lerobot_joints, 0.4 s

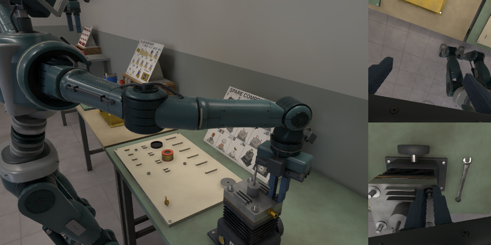R joints 77 77 -79 48 -91 87 142, 390 -690 195, 0 0 -100, 15 -99 0, 12. L joints 20 136 2 105 139 -100 12, 283 396 512, 0 0 -100, 0 -100 0, 110. Torso joints 436. Base. Camera -95 -960 605, 55 73 -40, 80 -60 0
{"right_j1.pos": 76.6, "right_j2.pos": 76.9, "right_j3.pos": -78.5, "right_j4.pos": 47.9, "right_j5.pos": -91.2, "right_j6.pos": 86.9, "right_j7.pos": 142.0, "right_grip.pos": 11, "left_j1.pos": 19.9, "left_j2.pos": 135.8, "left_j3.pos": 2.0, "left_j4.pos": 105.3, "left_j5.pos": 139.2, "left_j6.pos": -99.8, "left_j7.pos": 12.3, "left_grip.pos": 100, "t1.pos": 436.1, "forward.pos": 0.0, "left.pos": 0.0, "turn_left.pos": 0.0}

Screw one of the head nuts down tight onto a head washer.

{"right_j1.pos": 76.1, "right_j2.pos": 76.8, "right_j3.pos": -77.7, "right_j4.pos": 47.9, "right_j5.pos": -91.5, "right_j6.pos": 87.0, "right_j7.pos": 165.1, "right_grip.pos": 0, "left_j1.pos": 19.9, "left_j2.pos": 135.8, "left_j3.pos": 2.0, "left_j4.pos": 105.3, "left_j5.pos": 139.2, "left_j6.pos": -99.8, "left_j7.pos": 12.3, "left_grip.pos": 100, "t1.pos": 436.1, "forward.pos": -0.1, "left.pos": -0.2, "turn_left.pos": 0.0}
